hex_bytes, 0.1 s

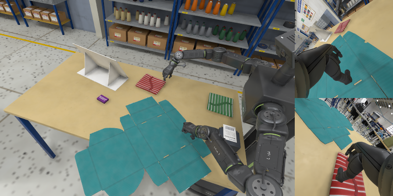R 211 804 991, -6 100 -6, -69 -9 -72, 28, tips 13 11 91, 13 68 91, 5 37 63, -8 34 56, -18 33 50. L 292 805 508, -4 100 8, 48 9 -87, 29, tips 13 -11 91, 13 -68 91, 5 -36 63, -8 -34 56, -18 -33 50. Base. Camera 906, 5 72 69, 100 -7 0

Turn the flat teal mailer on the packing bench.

800800800800800800A618008008008008008008008008008008008008008008007F98047FC800800800A518008008008008008008008008008008008008008008007CF7D085E
